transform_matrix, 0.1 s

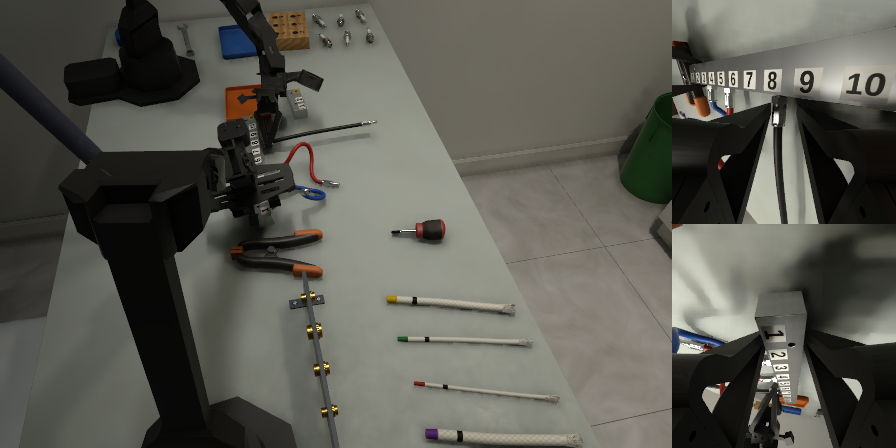R 212 -41 22, 22 38 -90, -98 12 -18, 30. L 267 129 22, -18 -60 -78, 18 76 -63, 23. Camera 151 -651 672, 20 62 -76, 95 -32 0
right matrix: -0.041 -0.976 0.216 0.212 -0.915 0.124 0.383 -0.041 -0.400 -0.182 -0.898 0.022; gripper: 0.030
left matrix: -0.967 0.183 -0.176 0.267 0.253 0.758 -0.602 0.129 0.023 -0.626 -0.779 0.022; gripper: 0.023

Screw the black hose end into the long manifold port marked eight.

right matrix: -0.040 -0.976 0.216 0.212 -0.916 0.123 0.383 -0.041 -0.400 -0.182 -0.898 0.022; gripper: 0.026
left matrix: -0.977 0.155 -0.144 0.265 0.203 0.882 -0.426 0.126 0.061 -0.446 -0.893 0.026
